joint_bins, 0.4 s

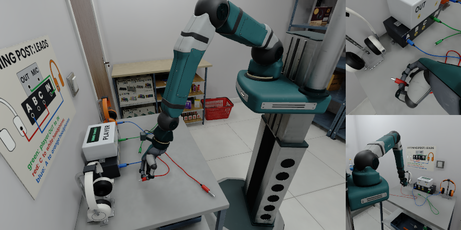R joints -36 58 101 -3 100, 515 370 60, -1 73 -68, 57 -56 -60, 1, tips 18 34 107, 22 55 108, 7 44 63. Torso joints 809. Base. Camera 362 788 594, 10 -85 -51, -99 -9 -4

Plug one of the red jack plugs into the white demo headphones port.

135 143 85 169 176 0 128 128 128 128 128 128 128 128 128 128 128 128 128
